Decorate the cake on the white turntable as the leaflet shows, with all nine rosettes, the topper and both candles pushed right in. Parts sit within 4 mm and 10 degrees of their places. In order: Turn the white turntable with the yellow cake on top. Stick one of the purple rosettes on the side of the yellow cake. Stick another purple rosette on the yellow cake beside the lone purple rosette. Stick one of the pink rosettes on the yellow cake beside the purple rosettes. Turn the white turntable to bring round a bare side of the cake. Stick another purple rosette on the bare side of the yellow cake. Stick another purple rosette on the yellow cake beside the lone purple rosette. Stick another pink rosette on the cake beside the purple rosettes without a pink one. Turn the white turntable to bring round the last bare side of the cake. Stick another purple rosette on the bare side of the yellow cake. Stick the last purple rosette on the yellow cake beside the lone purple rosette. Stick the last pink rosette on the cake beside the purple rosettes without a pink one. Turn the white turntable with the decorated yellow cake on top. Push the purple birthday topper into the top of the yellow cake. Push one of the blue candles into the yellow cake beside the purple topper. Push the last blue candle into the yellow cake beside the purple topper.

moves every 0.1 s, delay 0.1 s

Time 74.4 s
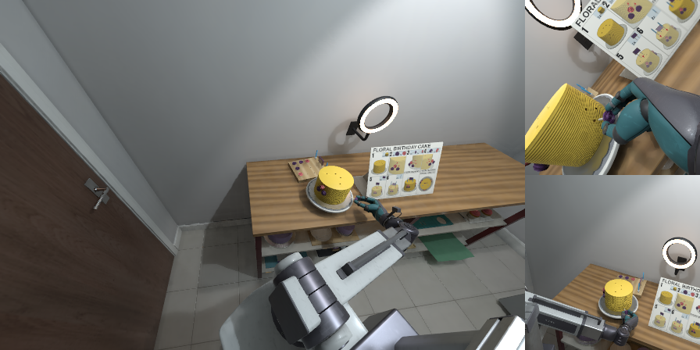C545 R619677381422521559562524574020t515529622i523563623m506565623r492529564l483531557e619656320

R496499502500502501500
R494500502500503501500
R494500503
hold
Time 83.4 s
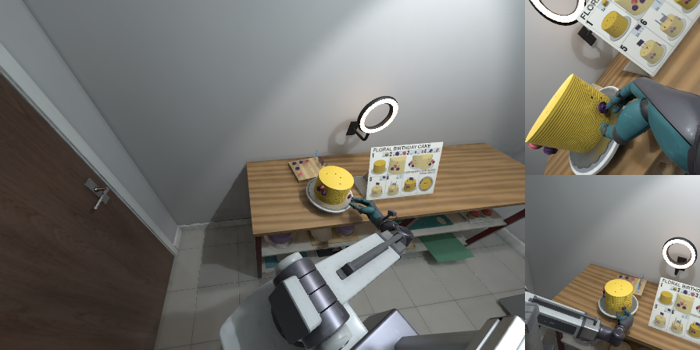C545 R612678379420518558561524576028t516526622i524569623m506569623r491531578l481532570e614657317

R495499503
R495500503
R496500503
hold
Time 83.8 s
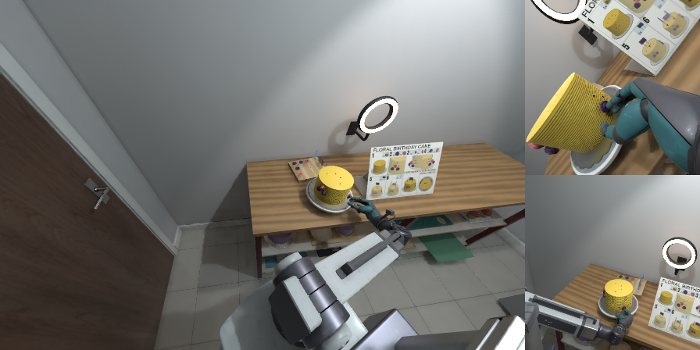C545 R611678380420518558560524576028t516526622i523569623m506569623r491531578l481532570e612657318

R498500502
R497500502
R497500502
R499500501
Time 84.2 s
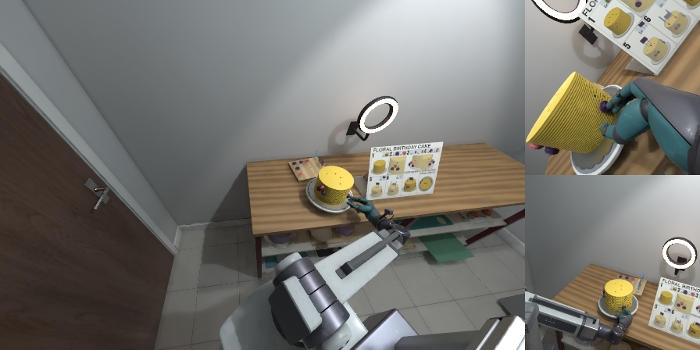C545 R610678380420518558561524576028t516526622i523569623m506569623r491531578l481532570e612657318

hold
hold
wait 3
R500499500t499501500i501500500
R504498498499499498500t499498500i501504500m500503500
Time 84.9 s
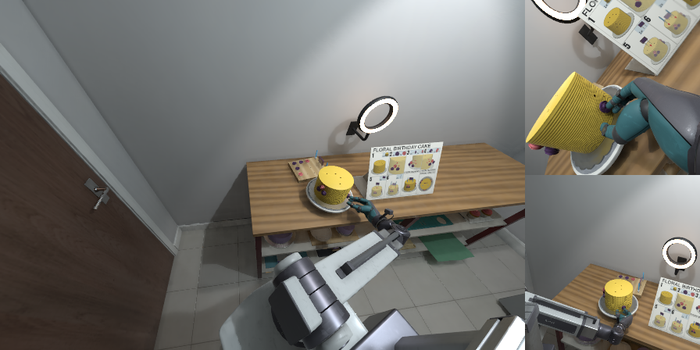C545 R610678380420518558561524576028t516526622i523569623m506569623r491531578l481532570e612657319

R508495496499498496500t500496500i500505500m500504500
R512482499499496491500
R515468505498493486500i500501500m500502500
R515455514498492483500
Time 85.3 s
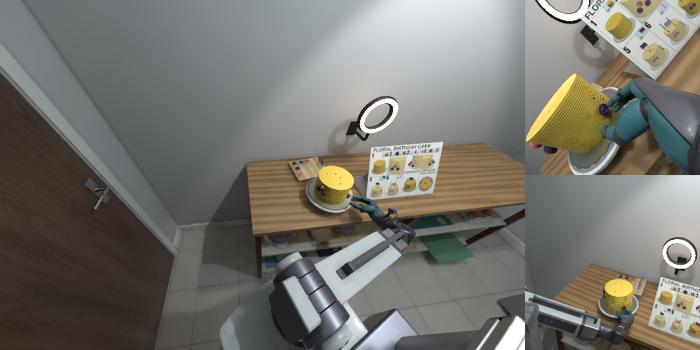C545 R614673379420527554559519578036t515522623i524573623m506572623r491531578l481532570e618648320

R513450524498491482500
R507449534498490480500
R501453543498490479500
R493464551498490479500
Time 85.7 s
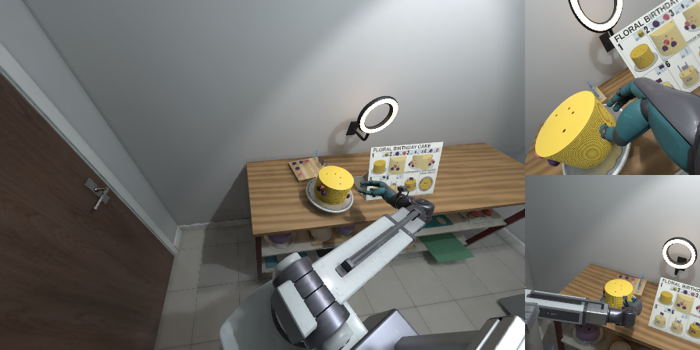C545 R620653390424551541551507586036t515522622i524573623m506573623r491531578l481532570e623625334

R485474556497490479500
R478485558498490479500
R473494558498490478500
R469504556498490479500
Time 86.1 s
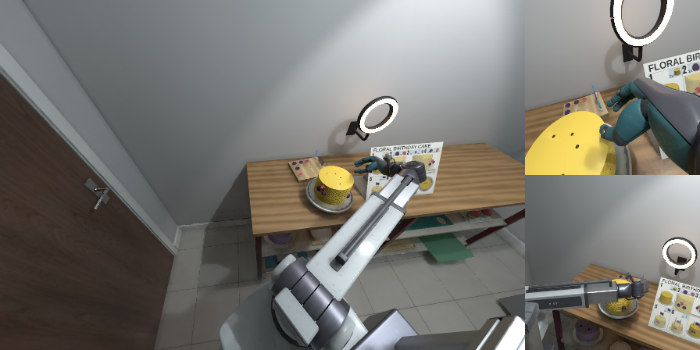C545 R614644413439574527538497593036t515522622i524573623m506573623r491531578l481532570e616611359

R467510554498491480500
R464515552498491481500
R462519550498491481500
R462522547498491481500
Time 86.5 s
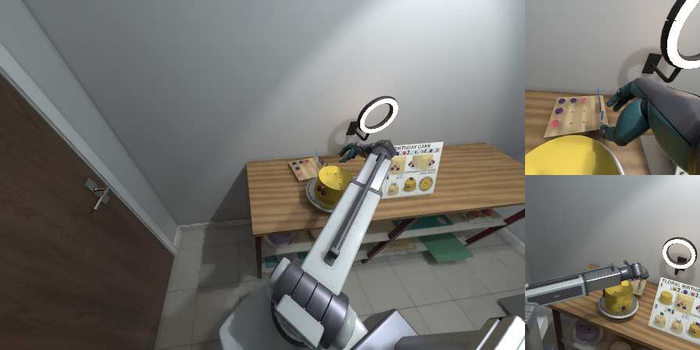C545 R601649435460590516522493597036t515522622i524573623m506573623r491531578l481532570e601610382

R461525545498491481500
R460528543498492482500
R459531542499491481500
R459532539499491481500
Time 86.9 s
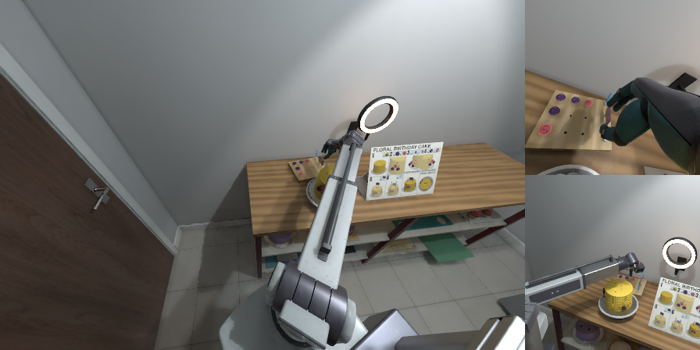C545 R589658452481598509509493599036t515522622i524573623m506573623r491531578l481532570e588614397

R458535536498491481500
R460537532498491481500
R464537526498492482500
R472533519498493485500
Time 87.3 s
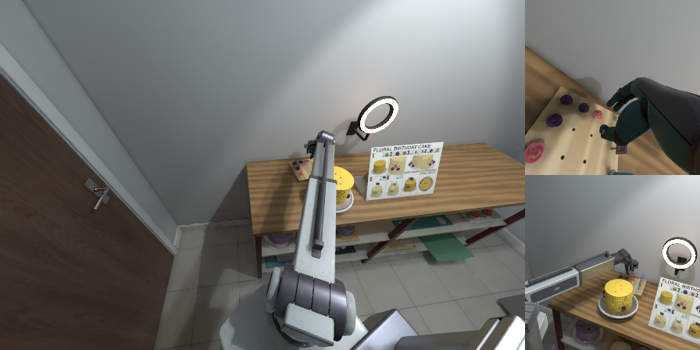C545 R572674469511599505492496600036t515522622i524573623m506573623r491531578l481532570e563626416

R482528511499494489500
R490520505499496493500
R495513502500498496500
R498506501
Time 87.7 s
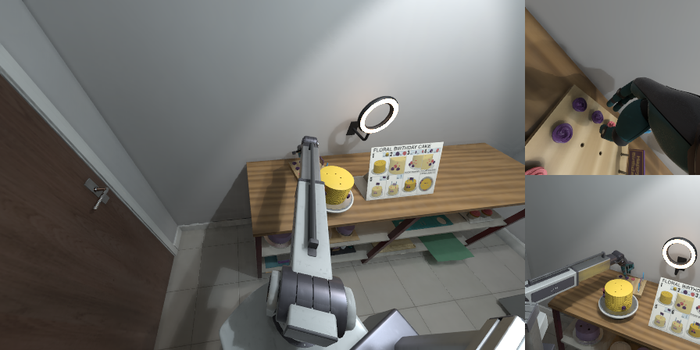C545 R566683473524597504485500599036t515522622i524573623m506573623r491531578l481532570e556632420

hold
hold
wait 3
R500501499
hold
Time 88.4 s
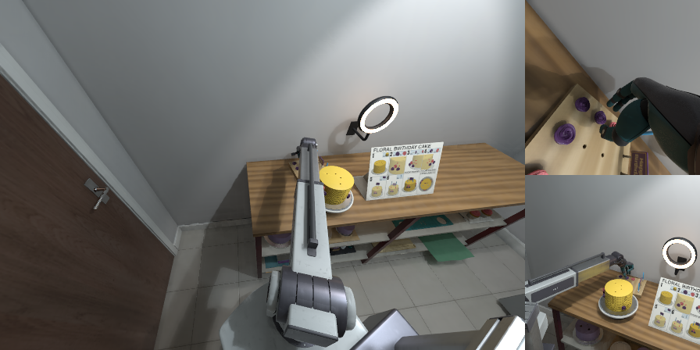C545 R566685473525597504484500599036t515522622i524573623m506573623r491531578l481532570e555634420

hold
hold
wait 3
R498505501t500505500i500496500m500496500
R497510501499500499500t500507500i500494500m500495500
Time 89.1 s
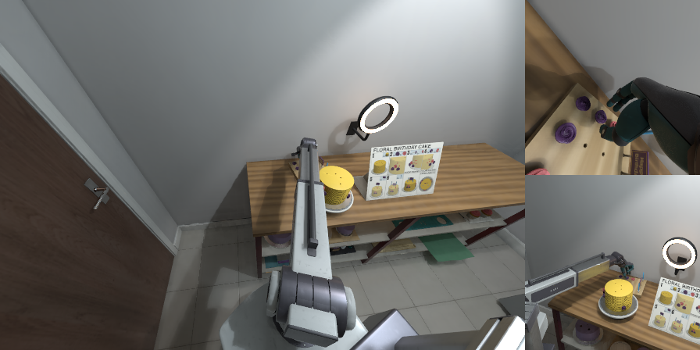C545 R566685473525597504484500599036t515522622i524573623m506573623r491531578l481532570e555634420

R497512500i500494500m500495500
R498510500t500506500i500494500m500494500
R500506500t500505500i500494500m500495500
Rt500500499i499494499m500499500
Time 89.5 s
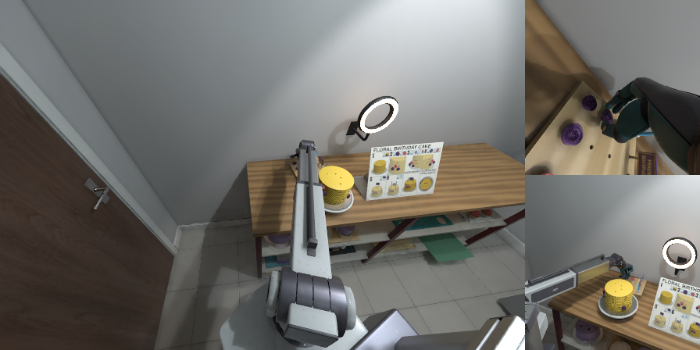C545 R565689473526597504484501599023t515529623i524566623m506567623r491531578l481532570e555637420

Rt500504498i499498499m500498499l501500500
Rt501510496i499497499m500496498r500499497l501500498
Rt501513496i499496499m500495498r500499496l502499496
Rt501510498m500496499r500499496
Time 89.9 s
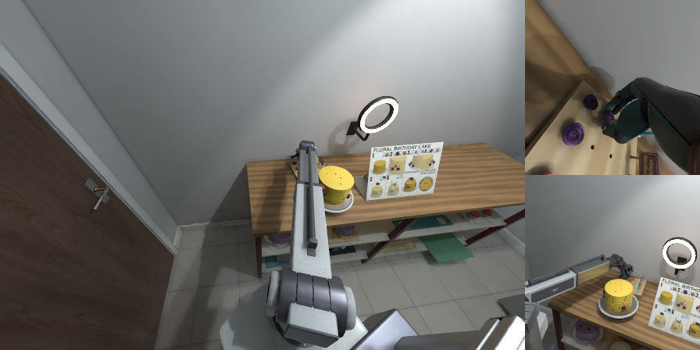C545 R565690473526597504484501599020t515530622i524564623m506566623r491531577l482532569e555638420

Rt501509498r500499496l502499496
Rr500499496l501499496
Rm499495498r500499496l501499496
R499500501r500499496l501500496
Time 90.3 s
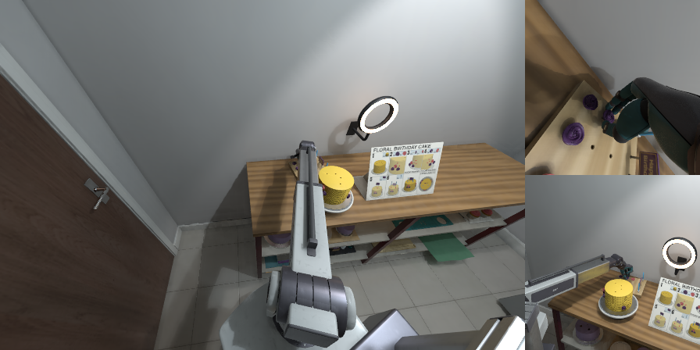C545 R565690473526597504484501599020t515530622i524565623m507566623r492530573l483531564e555638420

Rr500499496l501500497
Rt501510497m500495498r500499496l501500497
R499496500i499495499r500499496
R499489501r500500496l500500498
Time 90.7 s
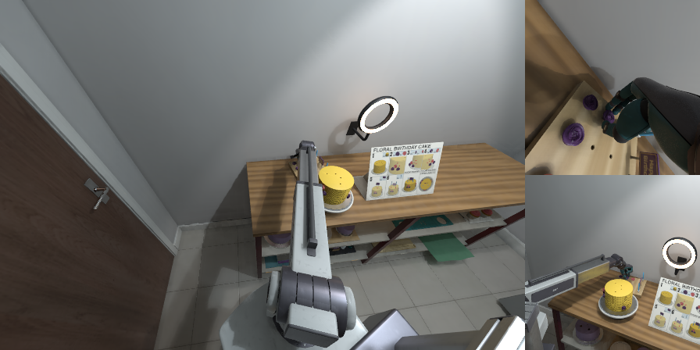C545 R565690473526597503484501599020t515530622i524564623m506565623r492528568l484530559e555637420

R500483500500500501500t501511497i499494499l500501499
R501480499499502504500r500500497l500501499
R505475494498505508500
R510467487496508513500r500500497
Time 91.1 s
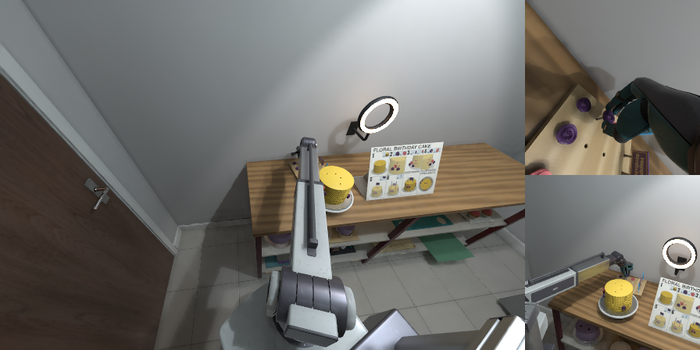C545 R565683472522598502486501599020t515530622i524564623m506565623r492528565l483531557e557630419

R518460479495510517500
R527457472494511518500t501512496m500494498
R534458468494511519500
R539461467494512520500
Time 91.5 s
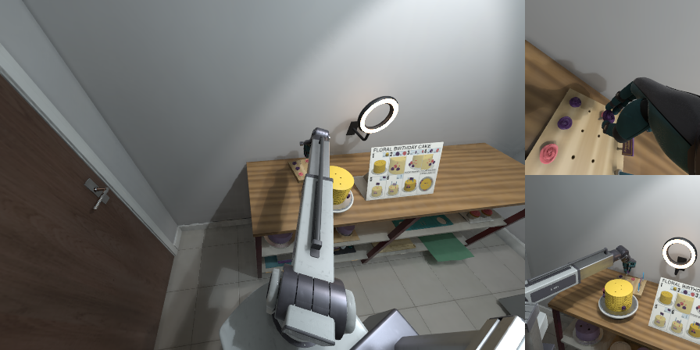C545 R572668464501600495498505600020t515530622i524564623m506565623r492528564l483531556e567618415

R543466467494512520500
R545471466493512519500
R548475465493512519500
R549480465493512520500
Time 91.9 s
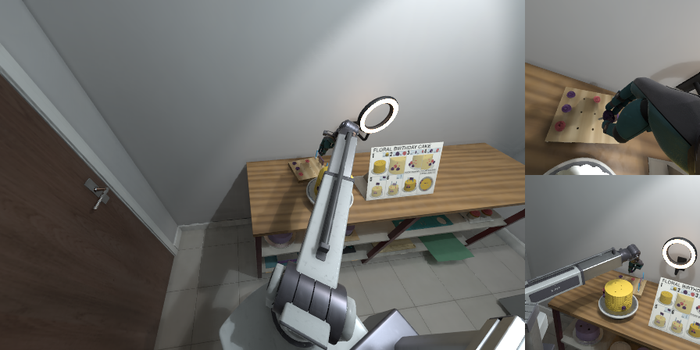C545 R588653449472595490513514598019t515530622i524564623m506565623r492528564l483531556e590605404

R551486464493512521500
R552491463493512521500
R551498461493513521500
R550505459493513522500
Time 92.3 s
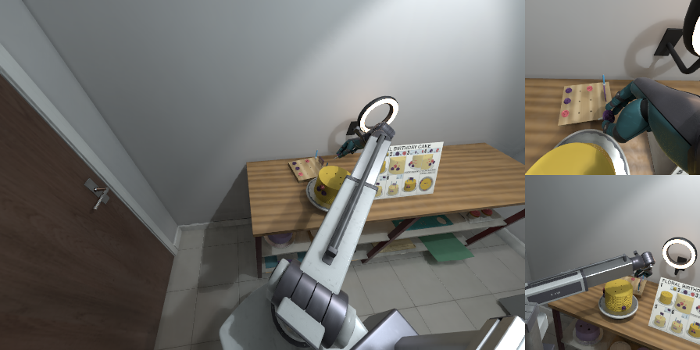C545 R610646431440579491525530592019t515530622i524564623m506565623r492528564l483531556e623604388

R545514457493513522500
R539523456493514523500
R530532455493514522500
R519540456493513521500
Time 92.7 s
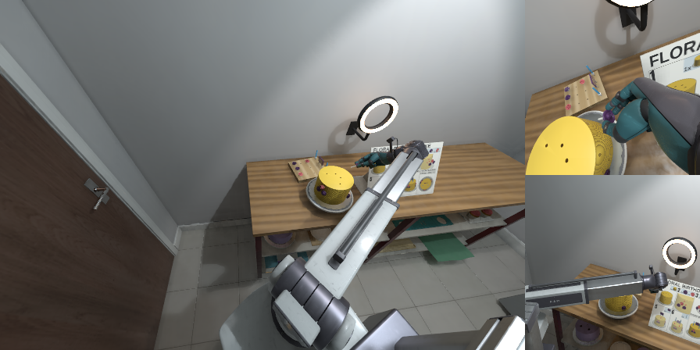C545 R628652413416554500530547583019t515530622i524564623m506565623r492528564l483531556e645618369

R507544458493511520500
R496544464494510517500
R488537473496508513500
R485529481496507511500
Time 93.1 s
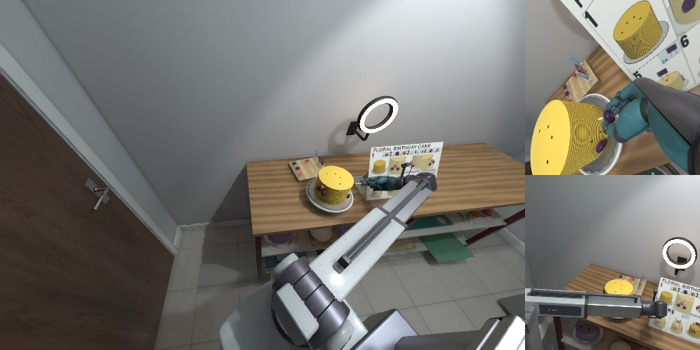C545 R630668398406532510528560575019t515530622i524564623m506565623r492528564l483531556e648635356

R487518489497505508500
R491510495498503505500
R494503499
hold
